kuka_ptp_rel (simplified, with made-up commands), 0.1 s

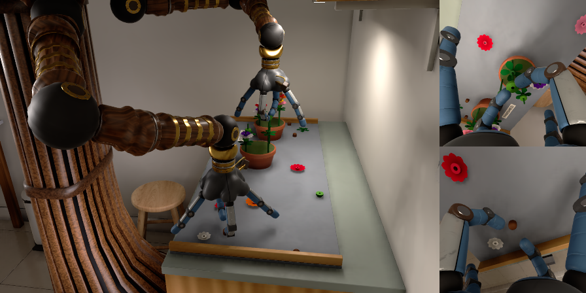R joints 67 78 -121 122 -118 71 -47, 499 -303 876, 0 0 -100, 34 -94 0, 44, tips 0 -32 163, 143 0 160, 0 32 163, -139 0 164. L joints 37 93 -104 113 -93 76 -33, 603 101 1047, 0 0 -100, -33 -94 0, 18, tips 0 19 162, 121 0 175, 0 -19 163, -121 0 175. Torso joints 446. Base. Camera 631 -1174 1511, -15 90 -41, 99 14 -3

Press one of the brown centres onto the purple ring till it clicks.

R: GRIP(44.5)
L: GRIP(3.4)
